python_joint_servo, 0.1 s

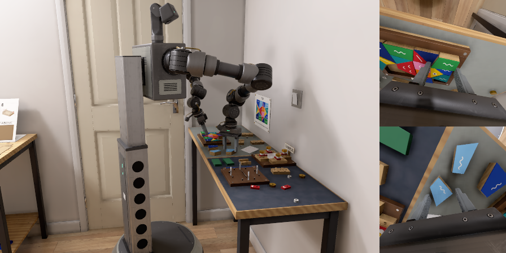R joints 81 26 -123 115 -60 -23 -31, 385 -199 30, 0 -1 -100, -45 90 -1, 60. L joints 79 19 -125 122 -56 -50 -14, 411 139 45, 36 -11 -93, 31 95 1, 57. Torso joints 840. Base. Camera -476 -1504 527, 41 88 -23, 90 -43 -1
right.servo_j([1.406, 0.445, -2.139, 2.007, -1.041, -0.398, -0.534])
right.gripper.move(0.060)
left.servo_j([1.383, 0.340, -2.173, 2.122, -0.976, -0.866, -0.238])
left.gripper.move(0.057)
torso.move(0.840)
base.move(0.000, 0.000, 0.000)

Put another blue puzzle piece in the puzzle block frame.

right.gripper.move(0.041)
left.servo_j([1.382, 0.341, -2.173, 2.122, -0.975, -0.866, -0.241])
left.gripper.move(0.067)
